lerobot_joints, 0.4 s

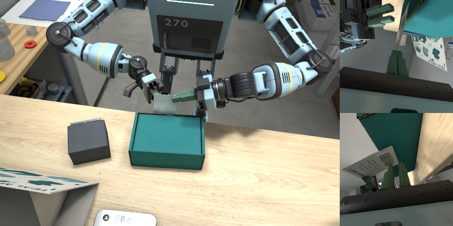R joints 83 46 -99 128 -31 -48 11, 472 -43 71, 77 62 -16, -19 -2 -98, 12. L joints 85 40 -68 106 111 -36 -45, 500 1 163, 12 -94 -31, 99 10 5, 0. Torso joints 445. Base. Camera 1080 55 765, -65 -8 -76, -15 99 3
{"right_j1.pos": 83.3, "right_j2.pos": 45.6, "right_j3.pos": -99.1, "right_j4.pos": 127.9, "right_j5.pos": -30.7, "right_j6.pos": -47.6, "right_j7.pos": 10.7, "right_grip.pos": 11, "left_j1.pos": 85.2, "left_j2.pos": 40.4, "left_j3.pos": -67.5, "left_j4.pos": 105.8, "left_j5.pos": 111.1, "left_j6.pos": -35.8, "left_j7.pos": -44.6, "left_grip.pos": 0, "t1.pos": 445.0, "forward.pos": 0.0, "left.pos": 0.0, "turn_left.pos": 0.0}

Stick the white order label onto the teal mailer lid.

{"right_j1.pos": 82.9, "right_j2.pos": 46.0, "right_j3.pos": -99.2, "right_j4.pos": 128.7, "right_j5.pos": -31.0, "right_j6.pos": -48.0, "right_j7.pos": 10.5, "right_grip.pos": 11, "left_j1.pos": 88.1, "left_j2.pos": 41.2, "left_j3.pos": -67.4, "left_j4.pos": 108.3, "left_j5.pos": 109.6, "left_j6.pos": -36.1, "left_j7.pos": -39.7, "left_grip.pos": 0, "t1.pos": 445.1, "forward.pos": 0.0, "left.pos": 0.0, "turn_left.pos": 0.0}
